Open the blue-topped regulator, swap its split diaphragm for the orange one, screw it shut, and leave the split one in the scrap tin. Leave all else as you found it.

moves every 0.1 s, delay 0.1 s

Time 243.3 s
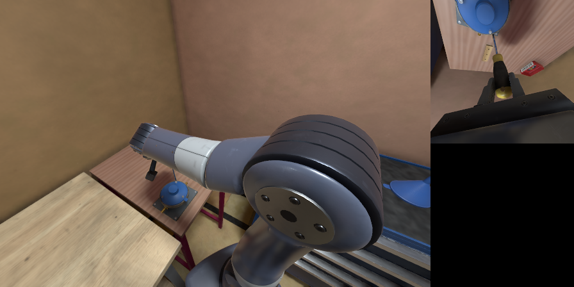C540 R453606356492583555401500486031e522529273

R501501494471499497500
R501501494472500497500
R501500495475500496500
R501500496481500497500
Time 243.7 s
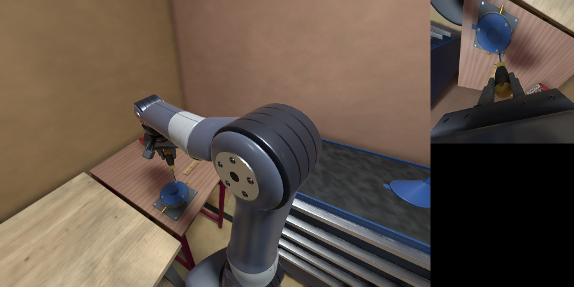C540 R453606354497599517401500485031e514530282

R501500497486500498500
R502500498492500499500
hold
hold
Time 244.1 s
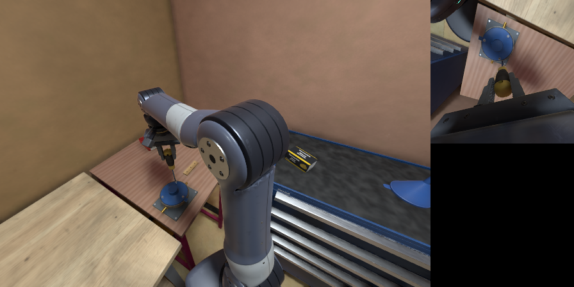C540 R454606353500600500401500485031e509532289

hold
hold
hold
R501499499
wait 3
R501490501
R501479502
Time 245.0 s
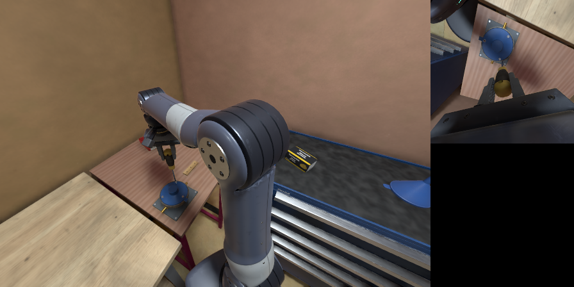C540 R454606353500600500401500485031e509532289

R501471502
R501469500
R502480498500498500500
R502492497500495500500
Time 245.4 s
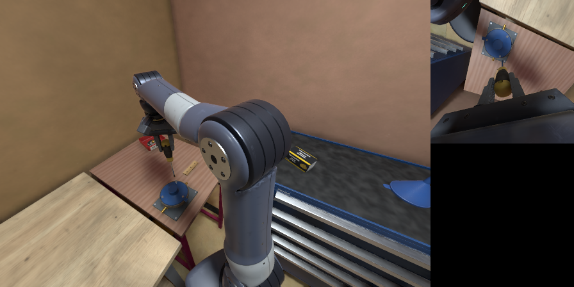C540 R454594353500600500401500484031e509532289

R503498494500494500500
R504498492500494500500
R504497491500494500500
R504497491500494500500
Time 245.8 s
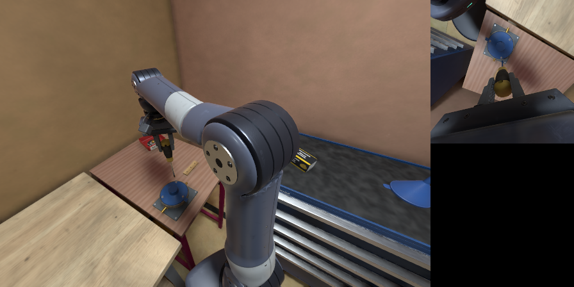C540 R455593351500600500403500476031e511531287

R504497490500493500500
R504497491500493500500
R503498493500494500500
R502499496500495500500
